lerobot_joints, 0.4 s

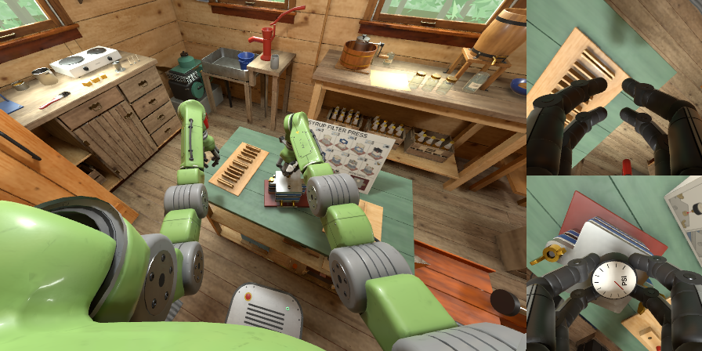R joints -22 48 27 16 144 111 -148, 643 30 178, 0 -1 -100, 70 -71 0, 28, tips 19 -21 146, 18 23 146, -18 21 146, -18 -21 146. L joints 21 16 54 41 57 -144 -27, 564 382 219, 0 0 -100, -46 89 0, 14, tips 18 15 146, 18 -15 146, -18 -15 147, -18 15 147. Torso joints 796. Base. Camera 108 20 834, 58 14 -80, 24 -97 0
{"right_j1.pos": -22.2, "right_j2.pos": 48.1, "right_j3.pos": 27.0, "right_j4.pos": 16.0, "right_j5.pos": 143.7, "right_j6.pos": 110.9, "right_j7.pos": -148.4, "right_grip.pos": 22, "right_thumb_x.pos": 19.4, "right_thumb_y.pos": -21.4, "right_thumb_z.pos": 145.7, "right_index_x.pos": 18.4, "right_index_y.pos": 22.8, "right_index_z.pos": 145.7, "right_middle_x.pos": -18.4, "right_middle_y.pos": 21.1, "right_middle_z.pos": 145.7, "right_ring_x.pos": -18.4, "right_ring_y.pos": -21.0, "right_ring_z.pos": 145.7, "left_j1.pos": 20.9, "left_j2.pos": 15.6, "left_j3.pos": 54.5, "left_j4.pos": 41.1, "left_j5.pos": 57.2, "left_j6.pos": -144.2, "left_j7.pos": -26.5, "left_grip.pos": 11, "left_thumb_x.pos": 18.5, "left_thumb_y.pos": 15.0, "left_thumb_z.pos": 146.3, "left_index_x.pos": 18.4, "left_index_y.pos": -15.3, "left_index_z.pos": 146.5, "left_middle_x.pos": -18.4, "left_middle_y.pos": -15.4, "left_middle_z.pos": 146.7, "left_ring_x.pos": -18.4, "left_ring_y.pos": 14.6, "left_ring_z.pos": 146.7, "t1.pos": 795.8, "forward.pos": 0.0, "left.pos": 0.0, "turn_left.pos": 0.0}

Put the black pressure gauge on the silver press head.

{"right_j1.pos": -21.8, "right_j2.pos": 49.0, "right_j3.pos": 25.0, "right_j4.pos": 16.1, "right_j5.pos": 144.8, "right_j6.pos": 109.5, "right_j7.pos": -148.1, "right_grip.pos": 11, "right_thumb_x.pos": 18.8, "right_thumb_y.pos": -3.0, "right_thumb_z.pos": 138.8, "right_index_x.pos": 19.4, "right_index_y.pos": -4.2, "right_index_z.pos": 133.7, "right_middle_x.pos": -17.4, "right_middle_y.pos": -4.9, "right_middle_z.pos": 134.7, "right_ring_x.pos": -17.4, "right_ring_y.pos": 6.0, "right_ring_z.pos": 133.7, "left_j1.pos": 20.9, "left_j2.pos": 15.6, "left_j3.pos": 54.5, "left_j4.pos": 41.1, "left_j5.pos": 57.2, "left_j6.pos": -144.2, "left_j7.pos": -26.5, "left_grip.pos": 11, "left_thumb_x.pos": 18.5, "left_thumb_y.pos": 14.4, "left_thumb_z.pos": 146.3, "left_index_x.pos": 18.4, "left_index_y.pos": -16.0, "left_index_z.pos": 147.0, "left_middle_x.pos": -18.4, "left_middle_y.pos": -15.1, "left_middle_z.pos": 146.6, "left_ring_x.pos": -18.4, "left_ring_y.pos": 14.5, "left_ring_z.pos": 146.0, "t1.pos": 795.8, "forward.pos": -0.1, "left.pos": 0.0, "turn_left.pos": 0.0}
